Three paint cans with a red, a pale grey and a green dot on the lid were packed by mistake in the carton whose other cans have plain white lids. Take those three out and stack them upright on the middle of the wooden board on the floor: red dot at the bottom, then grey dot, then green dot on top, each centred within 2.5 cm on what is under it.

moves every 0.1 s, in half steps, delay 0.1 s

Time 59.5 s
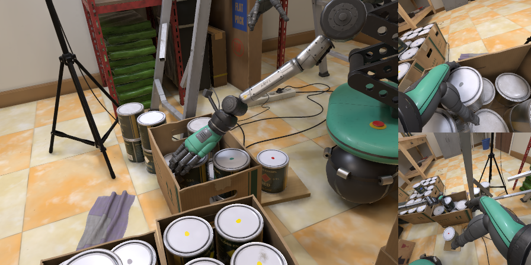C531 R560568536504565424400509502096t515488623i521606624m504606625r487607622l472604602e665544590 L488647447481594528583500556096t515524617i521379615m504381618r487382614l472390598e582548438

Lt500498500m500505503r500504503l500507505
Lt500498501m500499500r500505503
Lt500497502r500505503l500499500
Lt500497502m500499499r500505503
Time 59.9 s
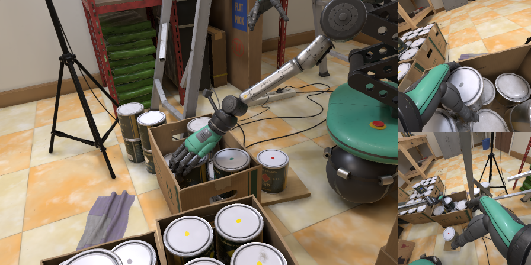C531 R560568536504565424400509502096t515488623i521606624m504606625r487607622l472604602e665544590 L488647447481594528583500556096t515521618i521380615m504384620r488387618l472398603e582548438

Lr500501500l500498499
Lt500495503r500500499
hold
Lt500495503
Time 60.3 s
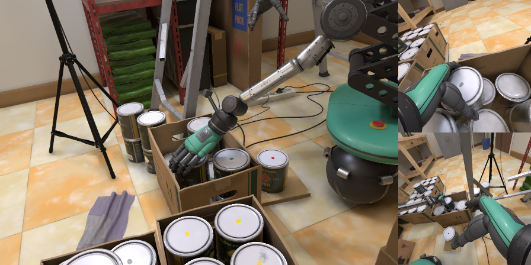C531 R560568536504565424400509502096t515488623i521606624m504606625r487607622l472604602e665544590 L488647447481594528583500556096t515517621i521380615m504383619r487388619l472396602e582548438

Lr500499500
Lt500483504i500507503m500505501r500501501l500494496
Lt501467505i500515506m500510502r500504501
Lt501455502i499521507m500514503r500503501
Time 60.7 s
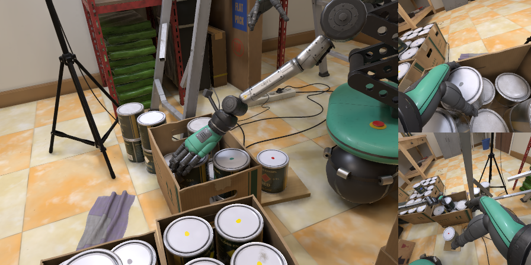C531 R560568536504565424400509502096t515488623i521606624m504606625r487607622l472604602e665544590 L488647447481594529583500556096t515510623i521381615m504383619r487387618l472392600e582548438

L500500500m500515503r501504501
Lt501463501m501515503r501506502
hold
hold
Li499519506m501515503
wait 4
L500498500
L500494500
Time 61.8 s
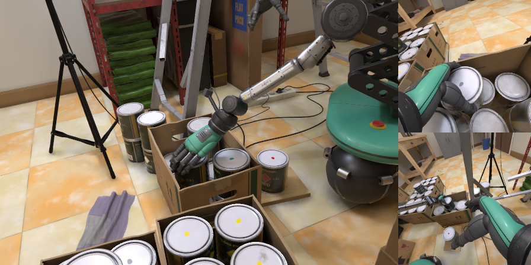C531 R560568536504565424400509502096t515488623i521606624m504606625r487607622l472604602e665544590 L488647447481594529583500556096t515503624i522383616m503384619r487387618l472389598e583548438

L498488500
L498482500e507498482
L498476500
L496470499
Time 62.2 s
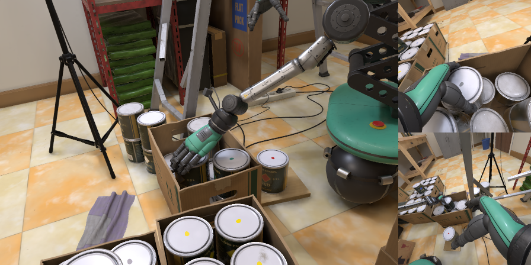C531 R560568536504565424400509502096t515488623i521606624m504606625r487607622l472604602e665545590 L488646448481594529583499556096t515503624i521383616m503384619r487388618l472389598e584549436

L498470498t500466501i498518506m502516503r502506502
L500474500
L500474500
hold
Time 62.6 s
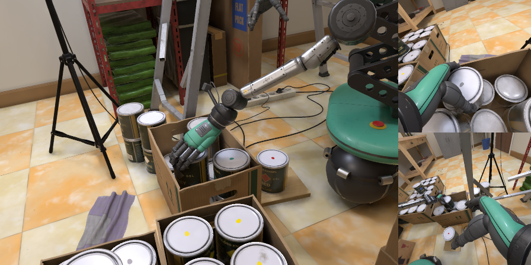C531 R560568536504565424400509502096t515488623i521606624m504606625r487607622l472604602e665544590 L488642448481594529583500556096t515503624i521384616m503384620r487388619l472389598e586548433

Lt500465501r502504501
hold
L500488500
L500470500t500466501r501506502
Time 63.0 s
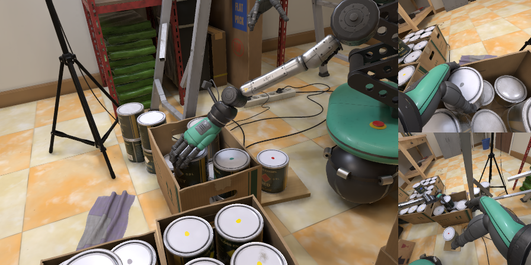C531 R560568536504565424400509502096t515488623i521606624m504606625r487607622l472604602e665544590 L488641448481594529583500556096t514504624i521384616m503384620r487388619l472389598e586548432

L500448500
L500422502
L503404504
L503390506e521482447
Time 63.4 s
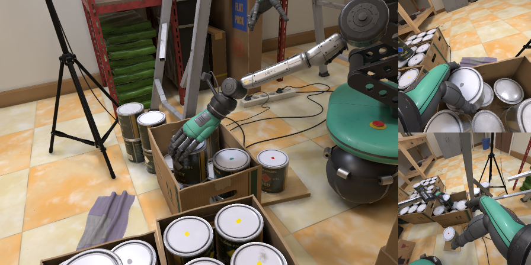C531 R560568536504565424400509502096t515488623i521606624m504606625r487607622l472604602e665544590 L488632448481594529583500556096t514504624i521384616m503385620r487388619l472389598e590548426

L508386509e519480448
L531396517e532484454
L563418525e550490463
L585444531e564494472
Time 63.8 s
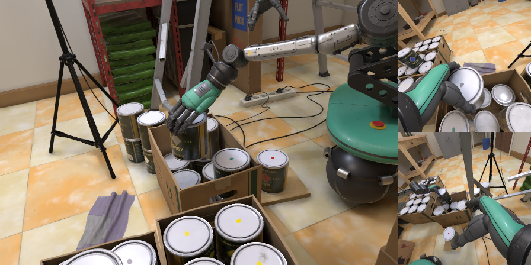C531 R560568536504565424400509502096t515488623i521606624m504606625r487607622l472604602e665544590 L490611450481594528583500556096t514504624i521384616m503385620r487388619l472389598e596544416

L596464536i498516505m503516502r501504501e570496481
L602482538e574498491
L604490536e575496497
L604494536t501466501r501506502e575494501
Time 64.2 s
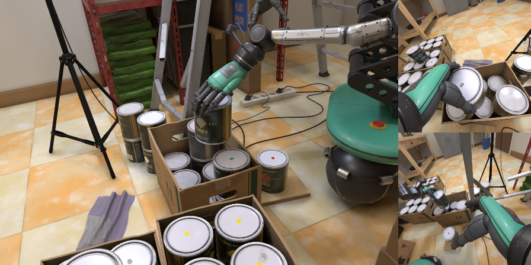C531 R560568536504565424400509502096t515488623i521606624m504606625r487607622l472604602e665544590 L510604457481594528583500556096t514504624i520384616m503385620r487388619l472389598e611544412

L604498536e576492505
L604500538e575488509
L602502536e571484512
L602512536e568482514
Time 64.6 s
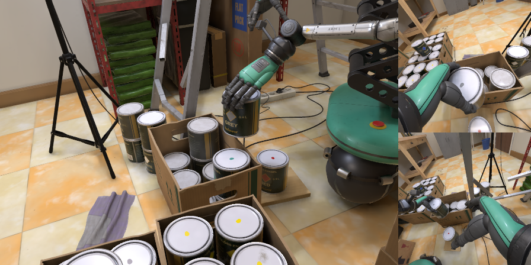C531 R560568536504565424400509502096t515488623i521606624m504606625r487607622l472604602e665545590 L531605465481594528583500556096t514504624i520384616m504385620r487388619l472389598e627542413

L595526534t502466501r500504501e562484517
L578552527e545492524
L556576518e526504532
L539592511r501505502e506516535
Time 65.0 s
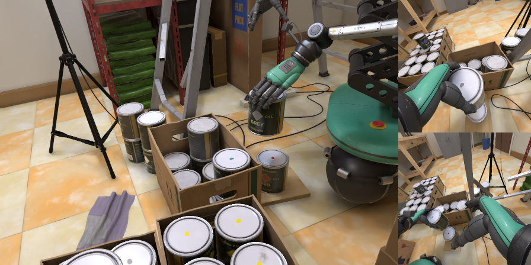C531 R560568536504565424400509502096t515488623i521606624m504606625r487607622l472604602e665545590 L551612472481594528583500556096t514504624i520385617m504385620r487389619l472389598e640539417

L524596508e492522536
L511590504e482524536
L506576501m502516503r501503501e471522521
L504552499498500500500e466518504
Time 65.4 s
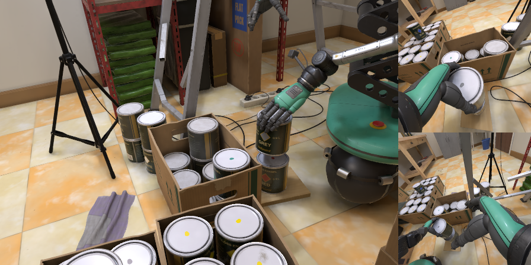C531 R560568536504565424400509502096t515488623i521606624m504606625r487607622l472604602e665544590 L556633474481594529583500556096t515504624i520385617m504385620r487389619l472389598e639543424

L502530498e474512501
L500516498
L502510498
L504508497
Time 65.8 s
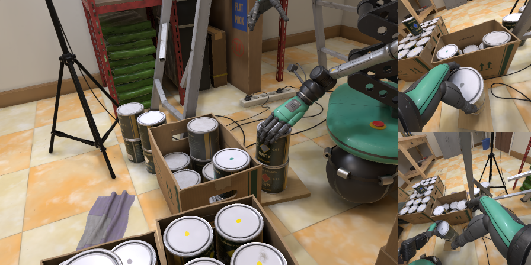C531 R560568536504565424400509502096t515488623i521606624m504606625r487607622l472604602e665544590 L556642474481594528583500556096t516504624i520384616m503385620r487388619l472389598e634546426

hold
Lt497467501r500504501
hold
L504510501t497475502i499512504m502512502r500503501
L502504500t499492501i500504502m501504501r500501500
L502500498t501500500i500499500m500499500r500499500
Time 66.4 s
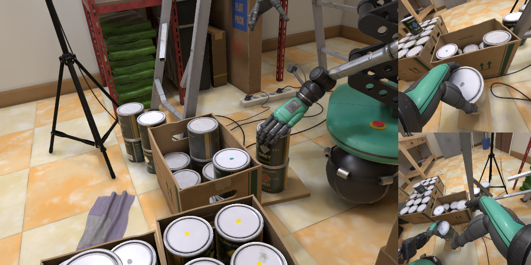C531 R560568536504565424400509502096t515488623i521606624m504606625r487607622l472604602e665544590 L556643474481594529583500556096t517504624i521384616m503385620r487389619l472389598e634546426

L500498498t500501499i500499499m500499499r500498499l500499499
L497498496t500501499i500499498m500498498r500498499l500498498
Lt500501499i500498498m500498498r500497498l500497497
Lt500505498i500493495m500495496r500493495l500495496
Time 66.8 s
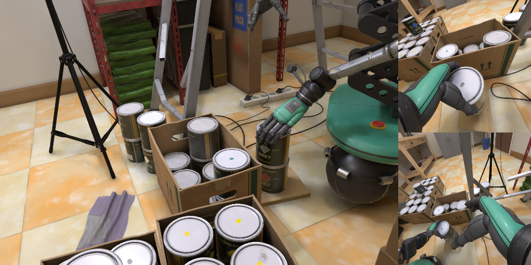C531 R560568536504565424400509502096t515488623i521606624m504606625r487607622l472604602e665544590 L556643473481594528583500556096t517507623i521382615m503383619r487387618l472390598e634546426

Lt499520490i500491494m500492494r501492494l498487488
Lt498524486i500492495m501494495r501492494l498489489
Lt498517490i500497498r501493495l499494494
Li500500501r500496497
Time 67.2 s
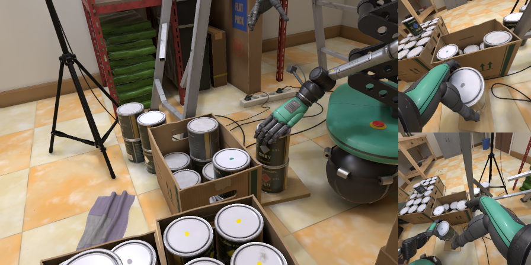C531 R560568536504565424400509502096t515488623i521606624m504606625r487607622l472604602e665544590 L556643473481594528583500556096t516525615i521373609m503376613r487378612l471379589e634546426

Lt500501500i500502502
Li500503503
L500494500
L500476500
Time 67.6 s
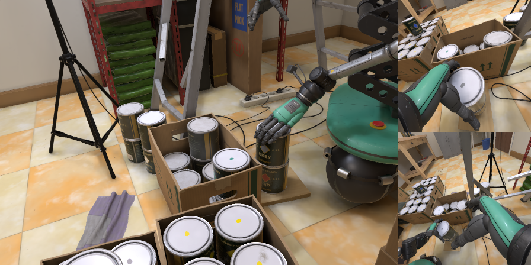C531 R560568536504565424400509502096t515488623i521606624m504606625r487607622l472604602e665544590 L556643473481594528583500556096t515531611i521374610m504375612r488374609l471378588e634546426

L500452500m500499500l500501501
L496426499m500500501e512480467
L484412499496504499500t500498501i500503502m500502502r500503502l501502502e503480463
L453422496487508496500t500497502m500501500e475496472
